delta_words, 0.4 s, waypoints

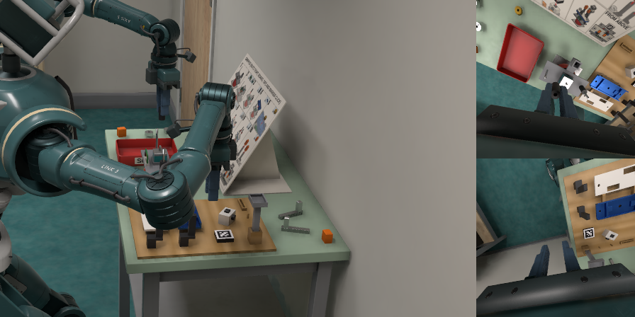R -6 739 1450, 0 100 0, -20 0 98, 26. L -150 737 1906, 0 100 -1, 46 -1 -89, 16. Base. Camera 930, 3 41 91, 100 -7 0

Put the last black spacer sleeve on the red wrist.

R down 1 tipaway 0 L left 14 down 23 away 19 tipaway 0 close 16 B500500500
